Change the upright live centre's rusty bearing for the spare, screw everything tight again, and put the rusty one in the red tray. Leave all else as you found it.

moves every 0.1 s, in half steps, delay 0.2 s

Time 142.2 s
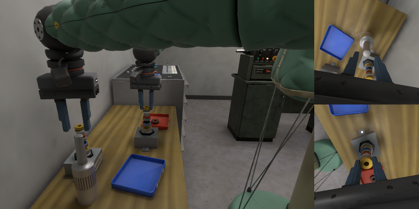C520 R489566417500600500411500545026e545475526 L452553347500600501400500490036e560487279

R502502502500614502500
R502502502500616500500
R502502502500614500500
R502502502500616500500
R502502502502614500500
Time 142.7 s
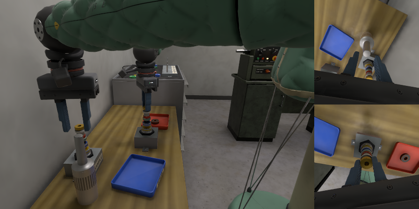C520 R489566417500600500494500600026e545472525 L452552347500600501400500491036e560486279

R502502502500614500500
R502502502500614500500e498494477
R502502502500616500500
R502502502500614500500
R501502504500614500500
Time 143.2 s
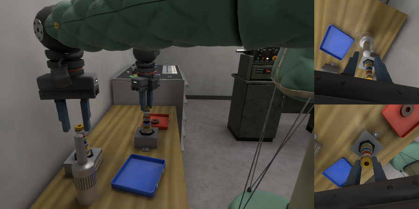C520 R489567417500600500577500563026e545467523 L452553347500600501400500491036e560487279

R501502504500606500500
R501500504500570500500 L504496501
R501502504500530500510
R502502502500510500500
hold
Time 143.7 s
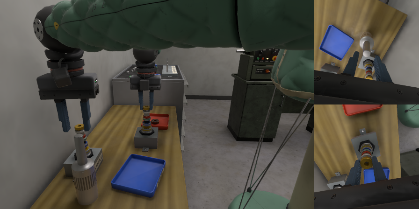C520 R489567417500600500599500486026e545464522 L452552347500600501400500491036e560487279

R504496501
hold
hold
hold
hold
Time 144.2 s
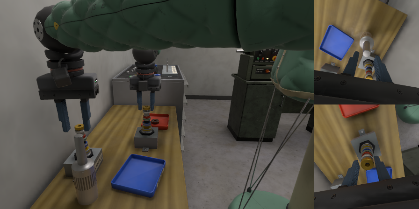C520 R489567417500600500599500484036e545464522 L452552347500600501400500491036e560486279

hold
R502498502500454500500
R502498502500408500500
R504496503500388500500
R504496503500386502500
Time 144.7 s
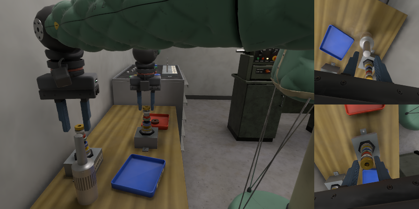C520 R489567417501600500599499516036e545466523 L452552347500600501400500491036e560486279

R504496501500388502500
R502496500500386500500
R502496500500388500500
R502498500500386500500
R504498501500388500500
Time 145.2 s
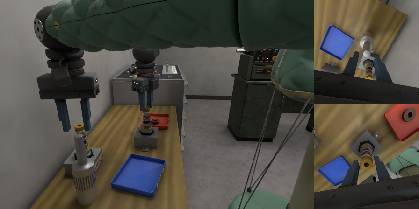C520 R489567417500600500536500593036e545471525 L452552347500600501400500491036e560486279

R504496503500386500500e498520489
R504496503500384502500
R502496500500386502500
R504498501500388500500
R502496500500388500500
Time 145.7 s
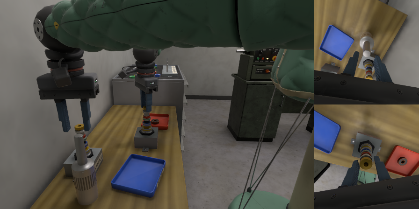C520 R489567417500600501437499578036e545474526 L452552347500600501400500491036e560486279

R502496500500388500500
R504496503500386500500
R504496503500388500500
R502496502500388500500
R502496500500388500500
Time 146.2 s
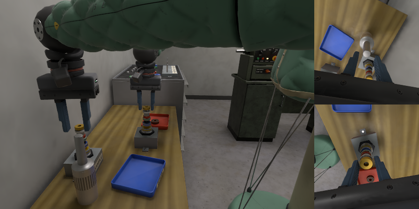C520 R489567417500600500403500475036e545477527 L452552347500600501400500491036e560486279

R504498501500386500500
R504498501500386500500
R504498503500386500500
R502496502500384500500e497512485
R502496502500390500500
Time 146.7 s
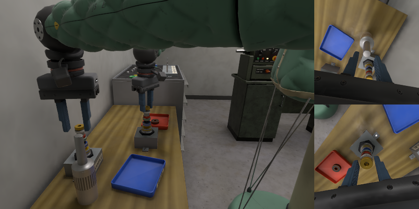C520 R489567417500600500472500404036e545480528 L452552347500600501400500491036e560486279

R502494500500422500500
R504496501500458500464
R504496501500482500500
hold
hold
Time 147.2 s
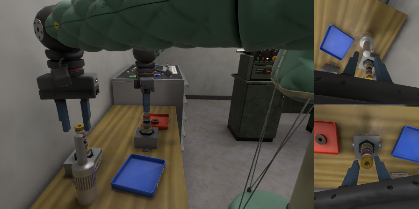C520 R489567417500600500521500402028e545480528 L452552347500600501400500491036e560487279

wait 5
R501496504
hold
hold
hold
R504496503500546500500
